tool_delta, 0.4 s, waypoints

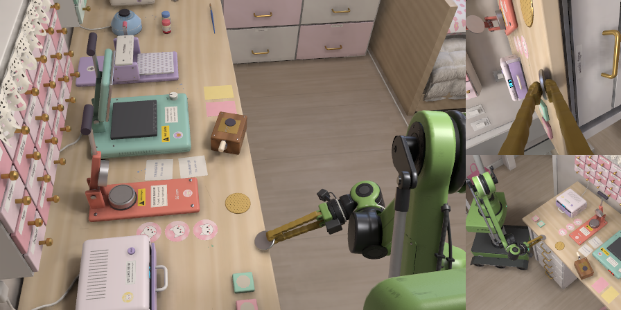R 117 1032 648, -91 37 -20, 36 93 8, 5. Camera 1055, 1 74 67, 100 -1 0

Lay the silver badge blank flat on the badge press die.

R501498501500500500495
